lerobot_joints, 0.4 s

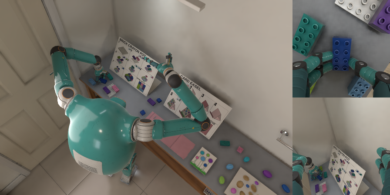R joints 57 70 4 133 80 -66 130, 437 -149 1286, 71 65 -27, 63 -76 -16, 126, tips 0 -75 146, 12 74 147, -12 74 147. L joints 95 66 -117 95 97 -48 41, 458 322 785, 0 1 -100, -100 4 0, 27, tips 0 21 145, 12 -22 146, -12 -22 146. Torso joints 475. Base. Camera -409 -406 2281, 49 18 -85, 38 -92 2
{"right_j1.pos": 57.2, "right_j2.pos": 69.7, "right_j3.pos": 3.6, "right_j4.pos": 133.4, "right_j5.pos": 79.8, "right_j6.pos": -66.3, "right_j7.pos": 130.1, "right_grip.pos": 100, "right_thumb_x.pos": 0.0, "right_thumb_y.pos": -74.9, "right_thumb_z.pos": 145.6, "right_index_x.pos": 11.5, "right_index_y.pos": 73.6, "right_index_z.pos": 146.7, "right_middle_x.pos": -11.5, "right_middle_y.pos": 73.6, "right_middle_z.pos": 146.7, "left_j1.pos": 94.6, "left_j2.pos": 66.3, "left_j3.pos": -116.6, "left_j4.pos": 95.2, "left_j5.pos": 96.7, "left_j6.pos": -47.8, "left_j7.pos": 41.2, "left_grip.pos": 21, "left_thumb_x.pos": 0.0, "left_thumb_y.pos": 21.4, "left_thumb_z.pos": 144.8, "left_index_x.pos": 11.5, "left_index_y.pos": -22.4, "left_index_z.pos": 146.1, "left_middle_x.pos": -11.5, "left_middle_y.pos": -22.4, "left_middle_z.pos": 146.2, "t1.pos": 474.8, "forward.pos": 0.0, "left.pos": 0.0, "turn_left.pos": 0.0}

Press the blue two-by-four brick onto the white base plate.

{"right_j1.pos": 57.1, "right_j2.pos": 69.6, "right_j3.pos": 3.6, "right_j4.pos": 133.4, "right_j5.pos": 79.8, "right_j6.pos": -66.2, "right_j7.pos": 130.0, "right_grip.pos": 100, "right_thumb_x.pos": 0.0, "right_thumb_y.pos": -74.9, "right_thumb_z.pos": 145.6, "right_index_x.pos": 11.5, "right_index_y.pos": 73.6, "right_index_z.pos": 146.8, "right_middle_x.pos": -11.5, "right_middle_y.pos": 73.6, "right_middle_z.pos": 146.8, "left_j1.pos": 101.5, "left_j2.pos": 72.7, "left_j3.pos": -116.6, "left_j4.pos": 108.5, "left_j5.pos": 88.1, "left_j6.pos": -48.1, "left_j7.pos": 74.8, "left_grip.pos": 9, "left_thumb_x.pos": 0.0, "left_thumb_y.pos": 10.9, "left_thumb_z.pos": 141.4, "left_index_x.pos": 11.5, "left_index_y.pos": -13.8, "left_index_z.pos": 143.4, "left_middle_x.pos": -11.5, "left_middle_y.pos": -12.7, "left_middle_z.pos": 143.5, "t1.pos": 474.9, "forward.pos": -0.1, "left.pos": 0.1, "turn_left.pos": 0.0}
